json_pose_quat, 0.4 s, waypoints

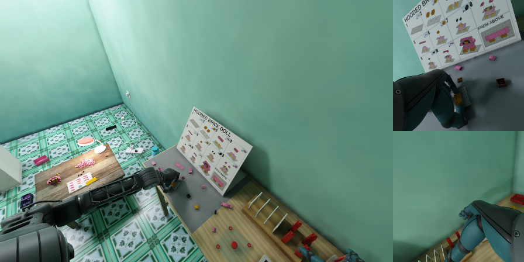R 521 -66 1057, 50 57 -65, 72 -69 -5, 96, tips 15 -12 123, 21 106 124, 4 106 125, -13 107 122. L 405 490 761, 4 -6 -100, -92 -38 -1, 17, tips 17 -24 106, 18 -68 108, 7 -44 64, -10 -42 57. Base. Head 51 41. Camera 213 65 1540, 48 58 -66, 77 -64 0
{"right": {"position": [0.521, -0.066, 1.057], "rotation": [0.187, -0.839, -0.349, -0.375], "gripper": 0.096, "thumb": [0.015, -0.012, 0.123], "index": [0.021, 0.106, 0.124], "middle": [0.004, 0.106, 0.125], "ring": [-0.013, 0.107, 0.122]}, "left": {"position": [0.405, 0.490, 0.761], "rotation": [0.014, 0.831, -0.556, 0.034], "gripper": 0.017, "thumb": [0.017, -0.024, 0.106], "index": [0.018, -0.068, 0.108], "middle": [0.007, -0.044, 0.064], "ring": [-0.010, -0.042, 0.057]}, "base": [0.000, 0.000, 0.000], "head": [0.882, 0.721]}

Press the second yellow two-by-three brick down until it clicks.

{"left": {"position": [0.405, 0.490, 0.766], "rotation": [0.010, 0.832, -0.554, 0.030], "gripper": 0.015, "thumb": [0.017, -0.028, 0.106], "index": [0.017, -0.066, 0.108], "middle": [0.007, -0.044, 0.072], "ring": [-0.010, -0.041, 0.065]}, "base": [0.000, -0.001, 0.000]}
